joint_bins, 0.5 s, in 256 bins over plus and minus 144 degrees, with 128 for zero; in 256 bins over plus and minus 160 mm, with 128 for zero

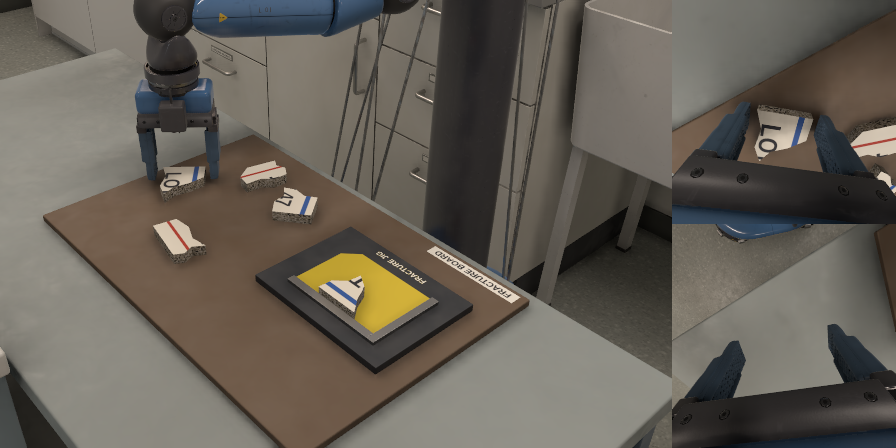R joints -31 16 96 0 -112 31, 461 12 121, 0 0 -100, 0 100 0, 94. L joints 5 10 87 0 -98 66, 498 249 29, 0 0 -100, -94 34 0, 73. Torso joints 794. Base. Camera 682 1209 595, -33 -76 -57, -92 39 1

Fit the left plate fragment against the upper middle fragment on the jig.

128 128 128 128 128 128 255 128 128 128 128 128 128 123 128 128 128 128
